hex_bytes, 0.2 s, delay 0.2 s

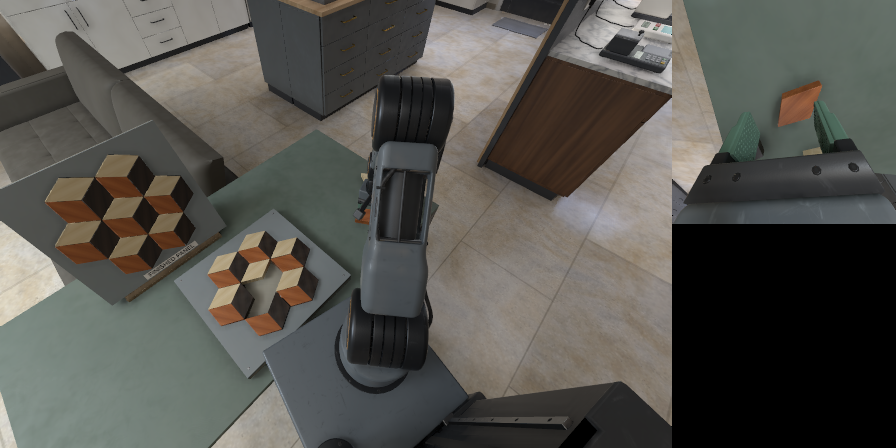R 118 688 530, 0 100 -1, -91 0 40, 68. Base. Camera 1600, 0 82 57, 100 0 0

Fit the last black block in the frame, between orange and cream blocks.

62F6A08537FD80F82C46C800800800
